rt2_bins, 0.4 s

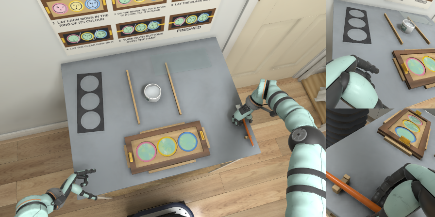R 473 -405 11, -30 -21 -93, -2 98 -21, 25, tips 12 -4 104, 17 33 95, 5 33 92. L 369 210 111, -25 -81 -54, -92 2 39, 61, tips 13 11 103, 13 -89 104, 5 -37 63. Base. Camera 270 50 980, 33 -14 -93, -24 -97 6

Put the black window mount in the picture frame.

0 128 133 147 128 128 128 179 128 128 128 128 128 128 128 128 128 128 128 128 128 128 128 62 128 128 128 128 128 128 128 128 128 128 128 128
